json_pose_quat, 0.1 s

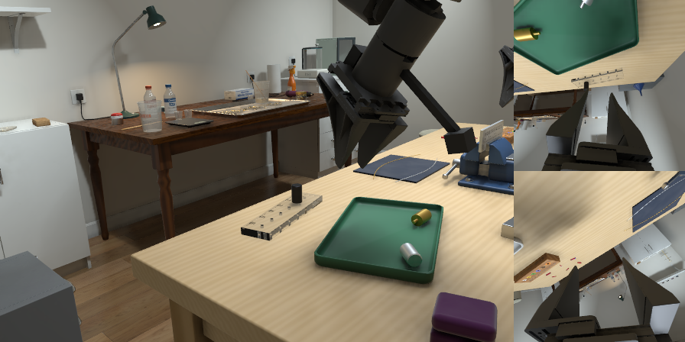R 296 -300 967, 70 6 -71, 23 93 30, 75. L 333 294 970, 58 -3 -82, 28 94 17, 36. Camera 42 768 1115, 68 -68 -27, -72 -69 -5
{"right": {"position": [0.296, -0.300, 0.967], "rotation": [0.367, 0.164, 0.910, 0.099], "gripper": 0.075}, "left": {"position": [0.333, 0.294, 0.970], "rotation": [0.301, 0.162, 0.939, 0.037], "gripper": 0.036}}

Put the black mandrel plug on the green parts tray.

{"left": {"position": [0.363, 0.283, 0.962], "rotation": [0.318, 0.150, 0.936, 0.021]}}
